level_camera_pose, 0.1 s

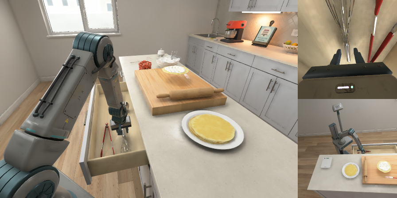R -159 636 698, -1 95 32, -97 7 -23, 40. Camera 1422, 0 50 86, 100 0 0
R460659424499595532403507477040

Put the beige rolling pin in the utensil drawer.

R461646425500595532402506482043
